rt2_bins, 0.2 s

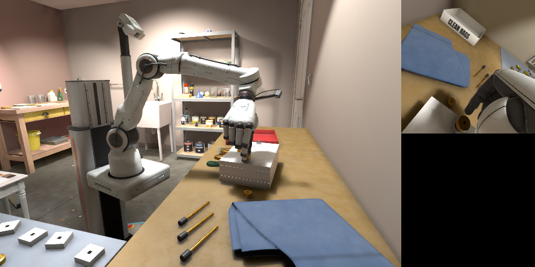R 645 77 119, 0 0 -100, 19 -98 0, 25, tips 21 34 176, 21 100 178, 9 62 105, -14 58 94, -31 55 85. Base. Camera 931 -650 385, -54 81 -24, 84 55 -2

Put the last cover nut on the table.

0 128 128 128 128 128 128 223 128 132 128 128 123 127 128 128 128 128 128 128 128 128 128 128 128 128
